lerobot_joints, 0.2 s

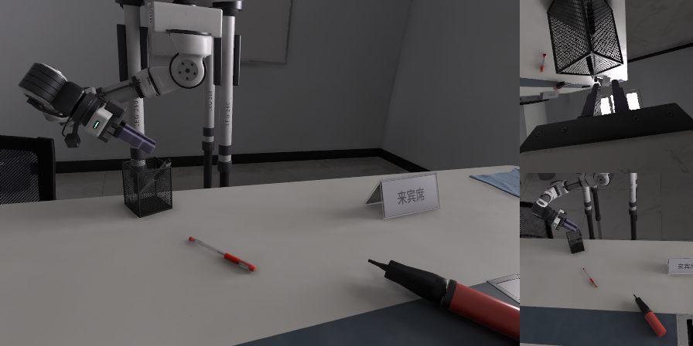R joints 103 67 -77 115 128 -90 114, 563 -141 143, 10 83 -55, -99 12 0, 20. Torso joints 551. Camera 1308 -176 372, -86 35 -36, 35 93 8
{"j1.pos": 103.1, "j2.pos": 66.9, "j3.pos": -77.3, "j4.pos": 115.5, "j5.pos": 127.9, "j6.pos": -90.3, "j7.pos": 114.4, "grip.pos": 19, "t1.pos": 551.3}

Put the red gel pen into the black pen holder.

{"j1.pos": 98.0, "j2.pos": 71.6, "j3.pos": -75.6, "j4.pos": 112.0, "j5.pos": 130.1, "j6.pos": -95.2, "j7.pos": 110.8, "grip.pos": 42, "t1.pos": 550.2}
